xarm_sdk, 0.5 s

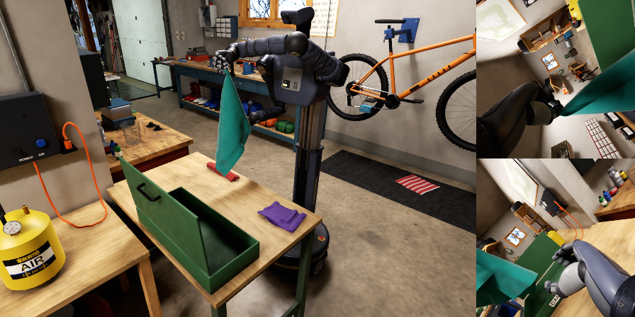R 445 -129 350, 76 64 -9, 64 -77 0, 46, tips 15 16 124, 21 77 125, 4 78 125, -13 79 122, -27 80 110. L 596 26 700, 39 90 -18, -92 40 0, 0, tips 15 -48 123, 24 -55 127, 3 -45 124, -12 -47 122, -28 -49 109. Base. Camera 1371 953 926, -59 -66 -46, -74 68 -2
right.set_servo_cartesian([445.2, -129.0, 349.9, 178.5, -84.8, 41.6])
right.set_gripper_position(407)
right.move_thumb(14.8, 16.4, 124.4)
right.move_index(21.1, 77.4, 125.3)
right.move_middle(4.0, 77.5, 125.0)
right.move_ring(-12.9, 78.6, 121.9)
right.move_little(-27.3, 79.8, 109.5)
left.set_servo_cartesian([595.6, 26.4, 700.3, -179.7, 79.5, -113.1])
left.set_gripper_position(0)
left.move_thumb(14.9, -47.7, 123.1)
left.move_index(23.7, -54.6, 126.9)
left.move_middle(2.9, -44.9, 124.0)
left.move_ring(-12.3, -46.6, 121.9)
left.move_little(-27.6, -48.9, 109.0)
base.move(0.0, 0.0, 0.0)

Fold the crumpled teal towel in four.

right.set_servo_cartesian([445.7, -129.1, 349.8, 178.7, -84.7, 41.4])
right.set_gripper_position(410)
right.move_thumb(14.9, 16.2, 124.4)
right.move_index(21.0, 77.5, 125.3)
right.move_middle(4.1, 77.6, 124.9)
right.move_ring(-12.8, 78.7, 122.0)
right.move_little(-27.3, 80.0, 109.5)
left.set_servo_cartesian([595.6, 26.1, 700.3, -180.6, 79.7, -114.3])
left.move_thumb(19.2, -73.3, 108.4)
left.move_index(18.7, -31.1, 116.2)
left.move_middle(4.7, -39.0, 121.1)
left.move_ring(-12.3, -47.4, 121.9)
